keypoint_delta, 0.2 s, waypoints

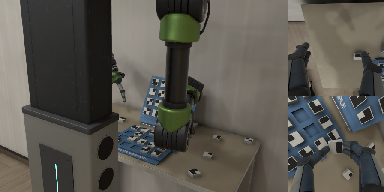R 164 549 1160, 10 88 46, 82 -33 47, 32, tips 0 -24 145, 12 24 147, -12 25 147. L -152 534 1551, 0 100 -1, 78 0 -63, 126, tips 0 75 145, 12 -74 147, -12 -74 147. Base. Camera 632, 1 32 95, 100 -3 0

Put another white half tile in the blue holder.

R444497506485503481473533444t500509498i500492498m500494498 L500500500 B500500500
